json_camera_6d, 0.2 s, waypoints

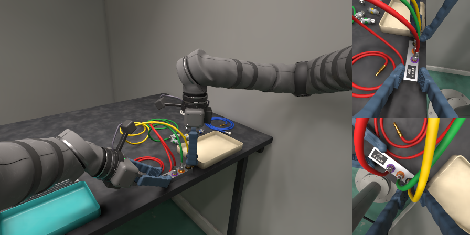R 45 115 614, -1 92 40, 8 -40 91, 14. L -42 159 574, 63 35 69, 61 32 -72, 27. Camera 396, 1 -92 -39
{"right": {"position": [0.045, 0.115, 0.614], "rotation": [-0.997, -0.042, 0.072, 0.082, -0.396, 0.915], "gripper": 0.014}, "left": {"position": [-0.042, 0.159, 0.574], "rotation": [0.478, -0.878, 0.011, 0.609, 0.323, -0.725], "gripper": 0.027}}

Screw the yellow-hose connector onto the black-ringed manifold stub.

{"right": {"position": [0.044, 0.114, 0.618], "rotation": [-0.873, 0.185, -0.451, -0.487, -0.354, 0.798], "gripper": 0.021}, "left": {"position": [-0.042, 0.160, 0.574], "rotation": [0.479, -0.878, 0.013, 0.608, 0.321, -0.726], "gripper": 0.017}}
